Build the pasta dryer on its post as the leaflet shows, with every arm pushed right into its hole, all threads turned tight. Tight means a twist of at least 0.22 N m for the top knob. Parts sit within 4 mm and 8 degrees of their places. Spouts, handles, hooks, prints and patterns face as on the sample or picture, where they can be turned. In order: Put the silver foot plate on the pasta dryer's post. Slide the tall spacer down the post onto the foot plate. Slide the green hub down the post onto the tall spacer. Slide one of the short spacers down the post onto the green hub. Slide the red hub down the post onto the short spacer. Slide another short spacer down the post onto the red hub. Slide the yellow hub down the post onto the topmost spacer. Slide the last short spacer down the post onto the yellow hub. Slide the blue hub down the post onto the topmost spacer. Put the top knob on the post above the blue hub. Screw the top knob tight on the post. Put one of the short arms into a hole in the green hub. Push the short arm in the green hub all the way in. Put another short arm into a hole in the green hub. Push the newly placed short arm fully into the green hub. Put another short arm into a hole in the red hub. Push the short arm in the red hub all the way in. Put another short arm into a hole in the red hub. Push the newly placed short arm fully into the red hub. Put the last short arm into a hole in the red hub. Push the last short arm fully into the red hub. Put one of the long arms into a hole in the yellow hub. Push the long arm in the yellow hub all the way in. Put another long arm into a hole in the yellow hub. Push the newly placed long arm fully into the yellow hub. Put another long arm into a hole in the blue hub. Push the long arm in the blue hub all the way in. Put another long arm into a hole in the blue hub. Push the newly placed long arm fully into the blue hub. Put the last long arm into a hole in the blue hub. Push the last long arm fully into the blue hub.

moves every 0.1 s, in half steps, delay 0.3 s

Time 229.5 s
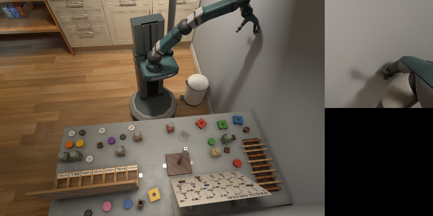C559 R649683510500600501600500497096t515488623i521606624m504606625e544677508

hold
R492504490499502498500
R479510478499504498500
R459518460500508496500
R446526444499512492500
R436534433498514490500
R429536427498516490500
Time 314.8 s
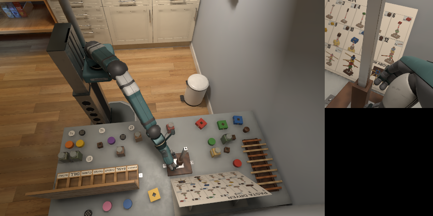C559 R525752310549587499510494401041t515518625i521575626m504575625e449661398

R486484520502476527500
R486484520502476527500
R487484522502474527500
R487482522502472527500
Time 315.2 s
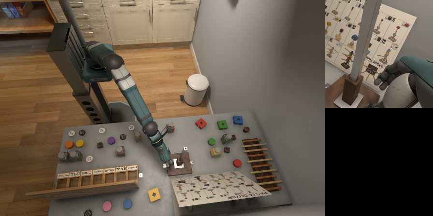C559 R518747313536593504520496402041t515519625i521574626m504575625e447654400

R487484522504472526500
R487484522504472526500
R489484521506470526500
R489484521505470524500
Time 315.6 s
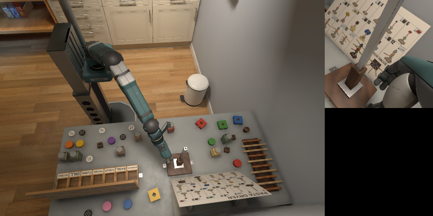C559 R515744318516598509538503407041t515519625i521574626m504575625e446650401

R487486522505470524500
R487486522504470522500
R487486522506470521500
R487486522506470521500
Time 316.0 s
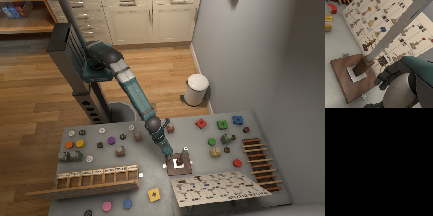C559 R511741323496599513554514417041t515519625i521574626m504575625e446649402

R485486523508468521500
R485486523508468521500
R486486525507468519500
R488486524509468518500
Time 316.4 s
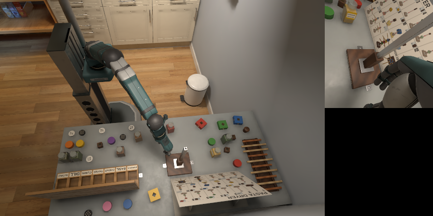C559 R508738327480597514566524429041t515519625i521574626m504575625e447649403

R487486522509468518500
R485488523509466518500
R485486523510466515500
R486484525510468515500
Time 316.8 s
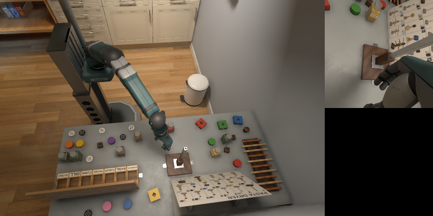C559 R504735332462592512578539450041t515519625i521574626m504575625e448649404

R486486525512468515500
R484488521511470513500
R488490518508474510500
R489490515507478508500
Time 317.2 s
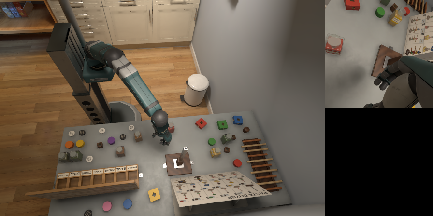C559 R501732336449586507582550472041t515519625i521574626m504575625e449649404

R491492514507480508500
R494494511507484506500
hold
hold
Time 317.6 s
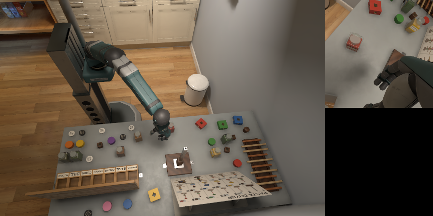C559 R498729340442582502581558492041t515519625i521574626m504575625e449649405

hold
hold
B504500500
B510500500
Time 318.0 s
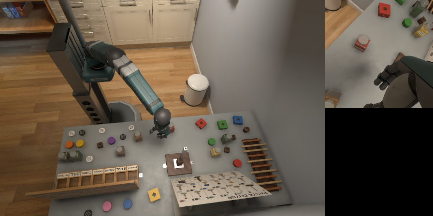C559 R497728341440580500580560499041t515519625i521574626m504575625e449649405

B519500500
B526500500
B534500500
B541500500
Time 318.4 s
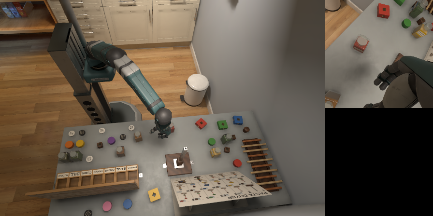C559 R499728342440580500580560499041t515519625i521574626m504575625e451649405

B548500500
B553500500
B559500500
B563500501
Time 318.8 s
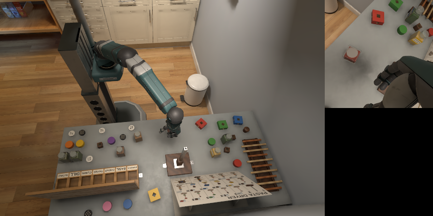C559 R514728343440580500580560499041t515519625i521574626m504575625e464649406

B568500501
B571500500
B574500500
B575500500
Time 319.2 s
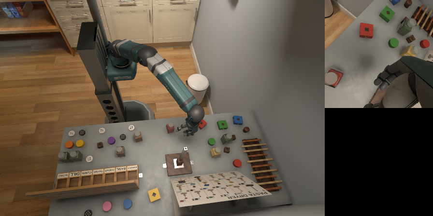C559 R538728346440580500580560499041t515519625i521574626m504575625e488649409

B576500500
R500500500 B576500500
B575500500
B574500501
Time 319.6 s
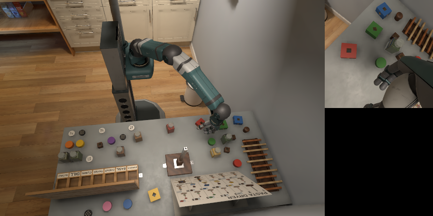C559 R568728349440580500580560499041t515519625i521574626m504575625e517649412

B572500500
B568500500
B563500500
B559500501
